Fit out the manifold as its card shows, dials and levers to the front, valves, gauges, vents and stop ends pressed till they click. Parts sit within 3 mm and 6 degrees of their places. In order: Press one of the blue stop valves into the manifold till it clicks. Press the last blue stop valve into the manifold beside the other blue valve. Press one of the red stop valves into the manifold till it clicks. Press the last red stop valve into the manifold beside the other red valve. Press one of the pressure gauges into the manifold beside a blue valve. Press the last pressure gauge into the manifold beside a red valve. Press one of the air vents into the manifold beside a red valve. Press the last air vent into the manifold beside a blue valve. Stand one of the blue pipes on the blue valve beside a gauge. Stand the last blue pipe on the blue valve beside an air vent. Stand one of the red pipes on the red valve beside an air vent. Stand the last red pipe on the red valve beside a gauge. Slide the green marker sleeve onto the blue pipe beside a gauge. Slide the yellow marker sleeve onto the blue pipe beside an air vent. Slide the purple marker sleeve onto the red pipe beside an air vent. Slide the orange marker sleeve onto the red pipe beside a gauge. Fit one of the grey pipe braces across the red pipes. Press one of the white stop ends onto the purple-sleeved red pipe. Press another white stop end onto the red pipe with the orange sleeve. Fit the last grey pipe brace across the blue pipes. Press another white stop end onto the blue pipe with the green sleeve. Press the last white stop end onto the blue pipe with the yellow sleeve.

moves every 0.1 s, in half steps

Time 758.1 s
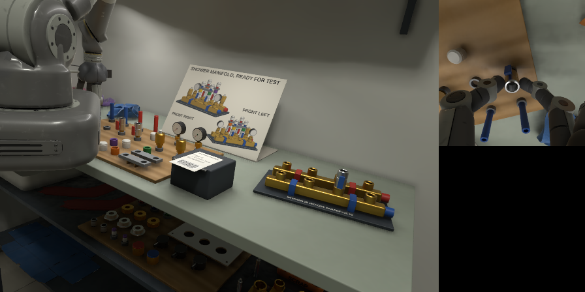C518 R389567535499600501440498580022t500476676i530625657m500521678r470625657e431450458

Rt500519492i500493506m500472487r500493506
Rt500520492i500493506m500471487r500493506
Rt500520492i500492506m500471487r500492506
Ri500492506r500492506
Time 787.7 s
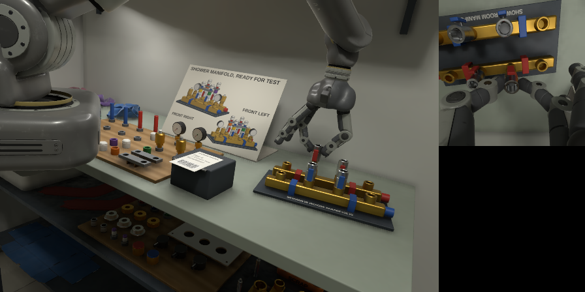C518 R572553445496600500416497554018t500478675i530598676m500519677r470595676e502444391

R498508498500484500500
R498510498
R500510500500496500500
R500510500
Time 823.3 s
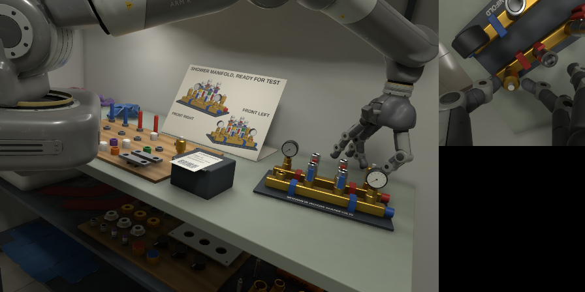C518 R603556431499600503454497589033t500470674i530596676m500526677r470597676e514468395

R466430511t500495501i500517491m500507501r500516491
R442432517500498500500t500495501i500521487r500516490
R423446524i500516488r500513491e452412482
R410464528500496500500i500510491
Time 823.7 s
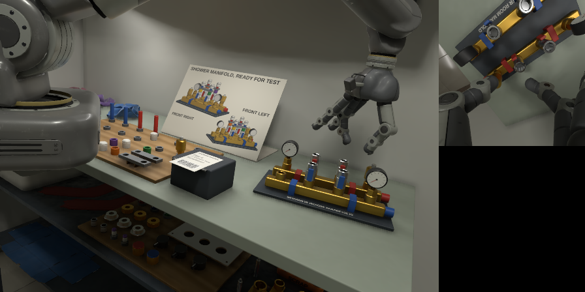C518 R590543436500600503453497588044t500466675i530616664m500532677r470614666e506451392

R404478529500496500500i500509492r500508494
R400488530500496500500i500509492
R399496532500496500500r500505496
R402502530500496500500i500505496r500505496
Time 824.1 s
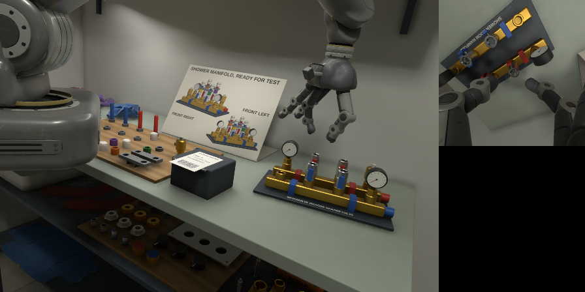C518 R568541443501600503450498587044t500465675i530621660m500533677r470620661e493434390

R402504530500496500500i500505496r500505496
R400504530500496500500i500503497m500501501r500503497
R400504530500496500500
R402504530500494500500i500502498
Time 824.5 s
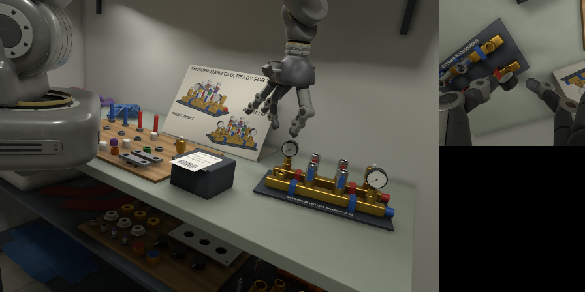C518 R545542449502600503448499585045t500465675i530622659m500534678r470624658e481425391

R402504530502494500500r500501499
R402504528502496500500
R400504530500496500500
R402504530500496500500
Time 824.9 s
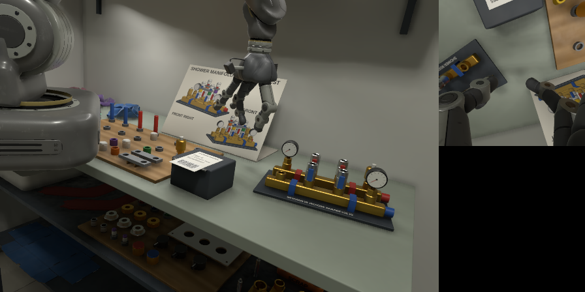C518 R523543456503600504445499583045t500465675i530623658m500534678r470624657e470418392

R402504530500496500500
R402506528500494498500
R402510528
R402514530502496500500
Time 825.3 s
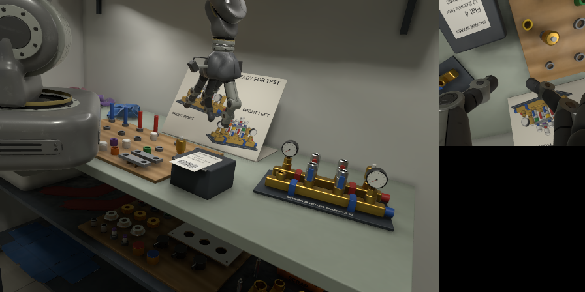C518 R502545463505600504442499582045t500465675i530623658m500534678r470624657e460414394

R404520531502496500500
R408528527500496500500
R417538525
R438544520
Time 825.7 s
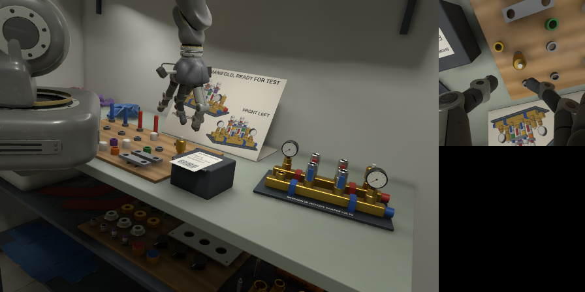C518 R482552469505600504440500580045t500465675i530623658m500534678r470624657e455413399

R464544510502498500500
R483534503
hold
R500502500
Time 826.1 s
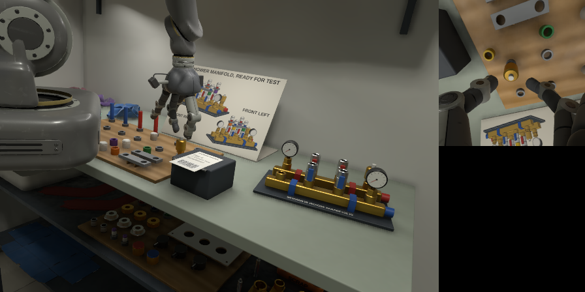C518 R479558470505600505440499580045t500465675i530623658m500534678r470624657e458415403

hold
hold
R502518498
R502534498
R500542500
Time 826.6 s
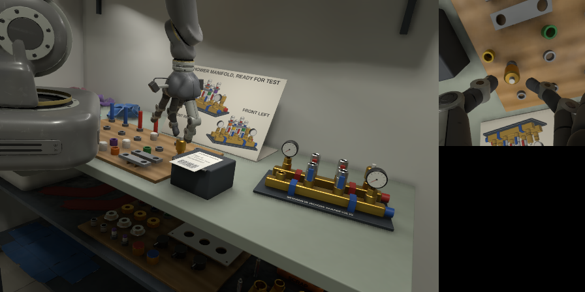C518 R479562470505600505440499580045t500465675i530623658m500534678r470624657e460417405

R500536500t500503501i500501498m500495500
R498526498t500504501m500494500
R500514498500500500500t500508500m500491499
R500506500t500512500m500488500
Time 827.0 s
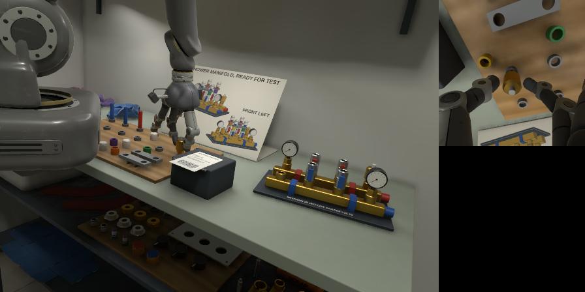C518 R479568470505600505440499580036t500469676i530620661m500528678r470624657e463419409

R500502502t500503499m500495499
R500500500t500510497i500503498m500485495r500495504
Rt500516494i500499501m500474489r500493506
R500498500t500522491i500495504m500467485r500493506
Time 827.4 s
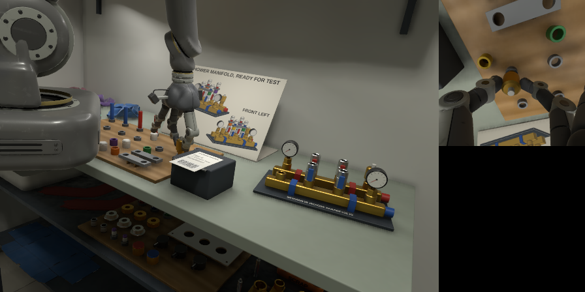C518 R479568470505600505440499580025t500474675i530620661m500522677r470622659e463420409

Ri500492506m500469485r500492506
R500498500t500523491i500492506m500468485r500492506
Rt500522492i500493505r500492506
R500496500i500492505r500492505
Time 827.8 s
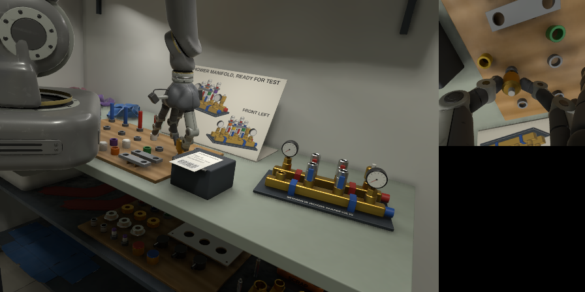C518 R479568470505600505440499580023t500475675i530611668m500521677r470612667e463420409

R500482500r500492505
R504464499i500495503r500492505
R529454495i500495503r500492505
R558450491500498500500
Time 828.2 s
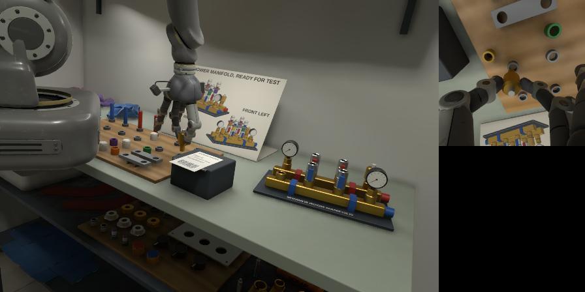C518 R482561470505600505440499580023t500475675i530604672m500521677r470602673e461417405

R585460488500496502500
R598470486500496502500
R603480478500494500500
R602484472500492500500
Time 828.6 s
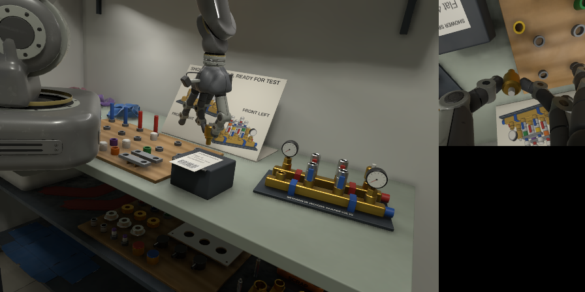C518 R502554466504600505436499577023t500475675i530602674m500521677r470599675e466418398

R599484464500492500500
R597486455502494500500
R592488446502494500500
R587490439500492500500
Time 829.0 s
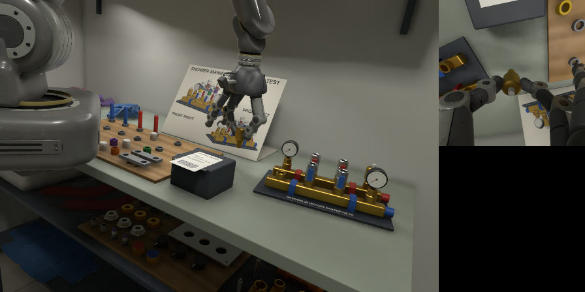C518 R524551456503600507432497573023t500475675i530602674m500521677r470599675e474420391

R582492432500492500500
R577496428500494498500
R571500425500494498500
R563508427
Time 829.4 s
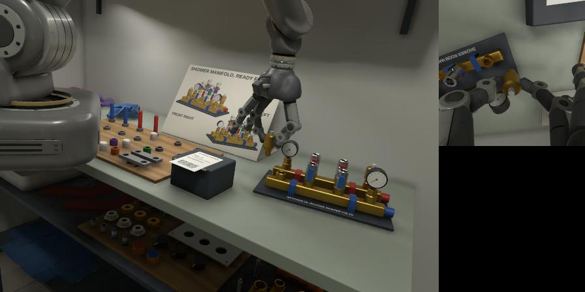C518 R539550442503600507428497570023t500475675i530602674m500521677r470599675e479422383

R545518447500498500500
R523526469
R508518489
R502504498
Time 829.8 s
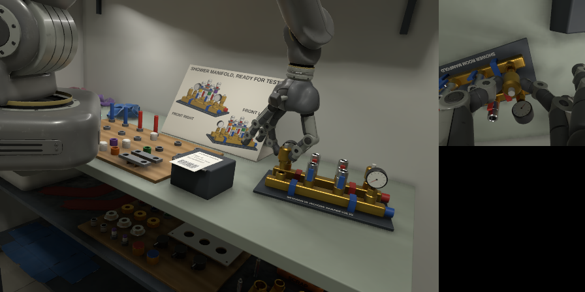C518 R547554432502600507427496568023t500475675i530602674m500521677r470599675e484425380

hold
hold
R500500500
R500504498
R499508496
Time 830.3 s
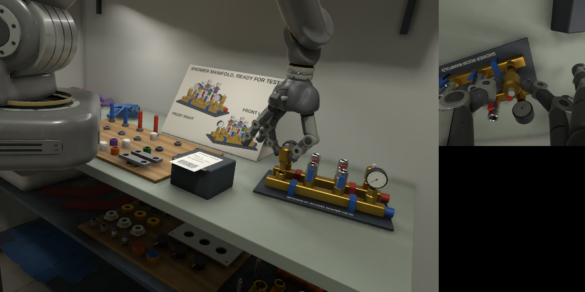C518 R548555432503600507427497568023t500475675i530602674m500521677r470599675e484425380

R498510498
R500510500
R500508500
R500508498
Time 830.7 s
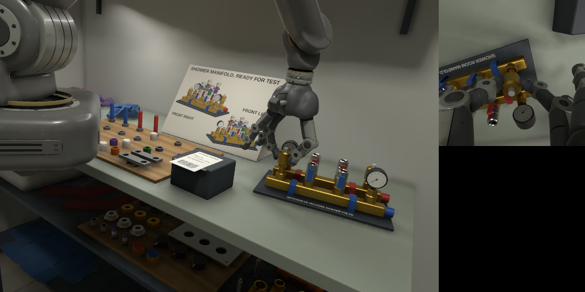C518 R548557432502600507427497569023t500475675i530602674m500521677r470599675e485426380

R500508498
R500508500
R500510500
R500510500
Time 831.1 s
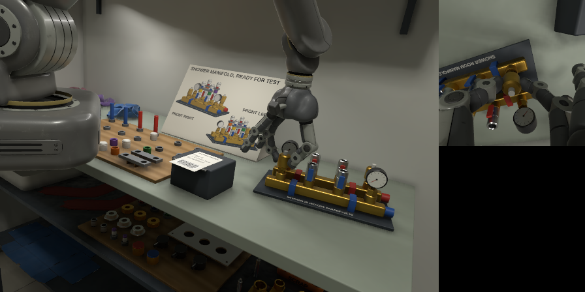C518 R548559432502600507427497568023t500475675i530602674m500521677r470599675e486427380

R500508500
R500508500
R500510500
R500510500
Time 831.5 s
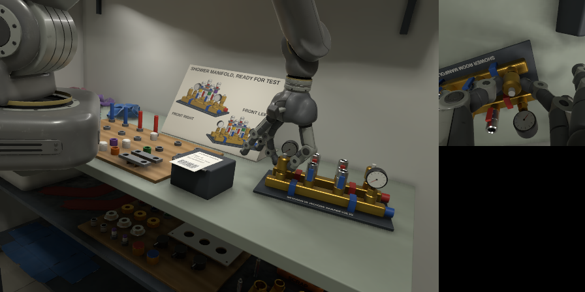C518 R548561432503600507427497568023t500475675i530602674m500522677r470599675e487428381

R500512500
R500516500
hold
hold
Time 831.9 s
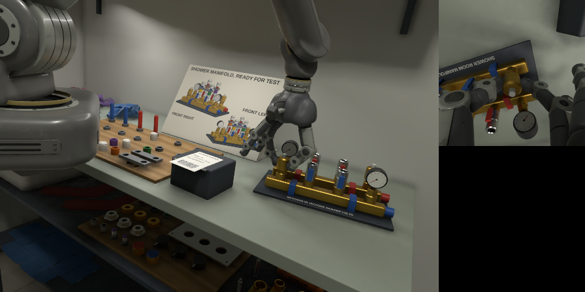C518 R548561432503600507427497568023t500476675i530602674m500522677r470599675e487428381

R500506500
R500498500
R500496500
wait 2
Rt500511497m500483494
Rt500500499m500499500
Rt500499500m500501500
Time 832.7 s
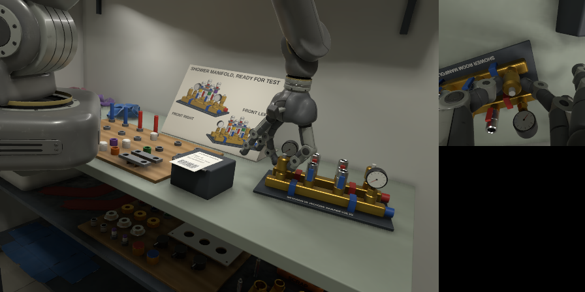C518 R547561432503600507427497568025t500475675i530602674m500523678r470599675e487428381

Rt500497500m500502500
Rt500497500m500503500
hold
Rt500499500
Rt500499500i500510493m500502500r500512493
R500488500t500496500i500514491m500504500r500515491
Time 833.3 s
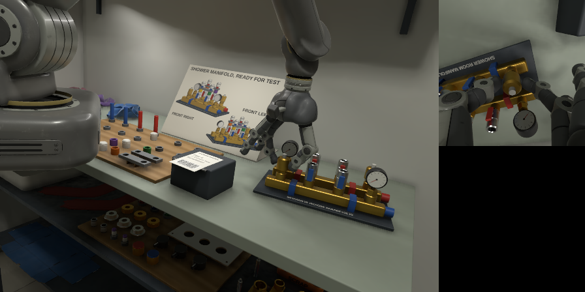C518 R548561432503600507427497569032t500471675i530603673m500527678r470601674e486428381

R500468500i500515490m500504500r500514491
R489450508t500501500i500515488m500496499r500516487
R470440523t500508499i500507494m500487497r500510492
R451450541498498500500t500501500i500507494m500498499r500510492
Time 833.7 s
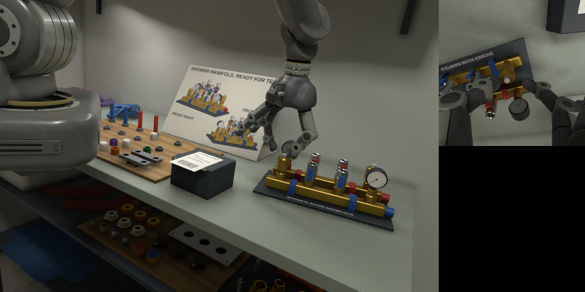C518 R546552433503600507427497569035t500469675i530619662m500527678r470618663e480423380

R434470558t500509498i500500501m500488496r500501500
R424484565500498502500t500500501i500503498m500504502r500502498
R420492566500496502500
R420496566500496502500t500497501i500502498
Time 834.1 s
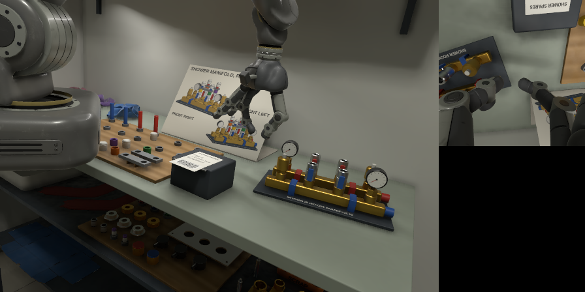C518 R529546448503600506426498567025t500474675i530623659m500523677r470623658e472418386

R420500568
R420500568500496502500
R422500566500496502500i500503497
R422502566500496502500
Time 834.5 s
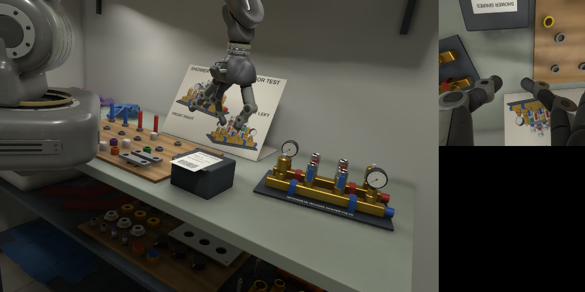C518 R511546463502600506424497565029t500472676i530622659m500525678r470625657e467417392

R420502566500496502500
R420502566500496502500
R420502566500496502500
R422502566500496502500
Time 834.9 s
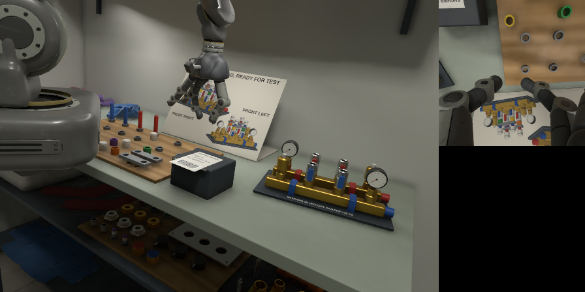C518 R493546478501600505422497563030t500472676i530622659m500525678r470625657e465418400

R422502566500496502500
R420500566500496502500
R420500566500496502500
R420502568500496502500
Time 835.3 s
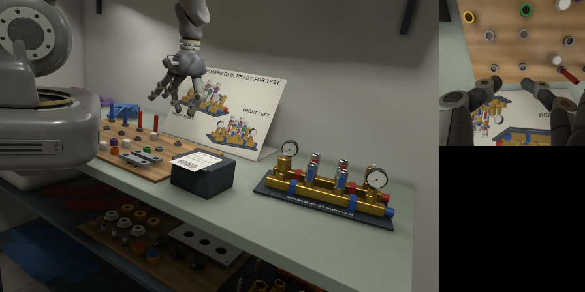C518 R476547492499600504421497561030t500472676i530622659m500525678r470625657e464420410

R422504566500496502500
R420502566500496502500
R420500566
R420500566502496502500
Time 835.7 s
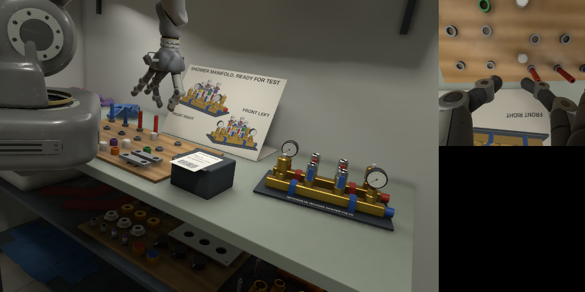C518 R458547507498600503419497559030t500472676i530622659m500525678r470625657e461425422

R422502566
R422502566500496500500
R420504566500496500500
R420506566500496502500
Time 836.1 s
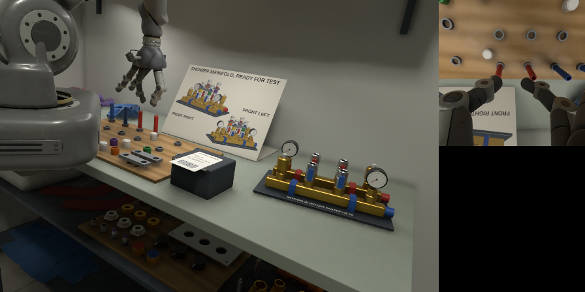C518 R440548522498600502418497557030t500472676i530622659m500525678r470625657e456432435

R422506566
R424510565502496500500
R425516561
R439520551
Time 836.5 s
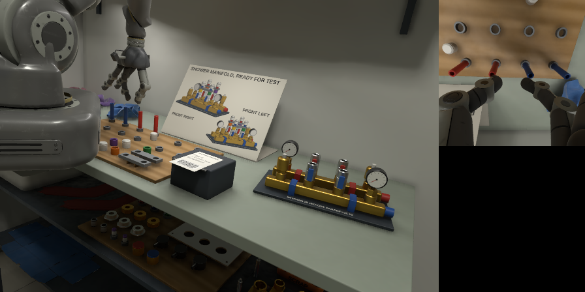C518 R423550537497600502416497555030t500472676i530622659m500525678r470625657e449441448

R460526534
R479522519
hold
hold
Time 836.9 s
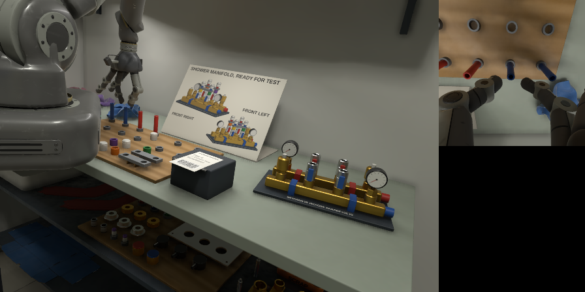C518 R417555542497600502416496555030t500472676i530622659m500525678r470625657e445447453

hold
R500500500500500502500
hold
hold
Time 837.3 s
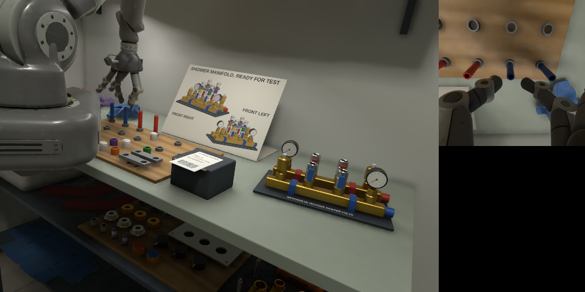C518 R417554542496600502416496555030t500472676i530622659m500525678r470625657e446447453

R500518498
R501536496500498500500
R501542496
R502536500t500504500i500502498m500495500
